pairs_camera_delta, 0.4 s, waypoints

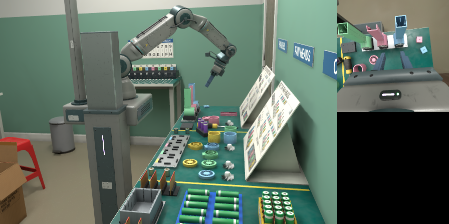R 225 -159 1846, -47 82 32, 22 -25 94, 42. Base. Camera 1285, -4 -97 -24

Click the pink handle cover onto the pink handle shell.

position x=+25 y=+51 z=+2 rotation rx=-5.6 ry=+6.0 rz=-25.4
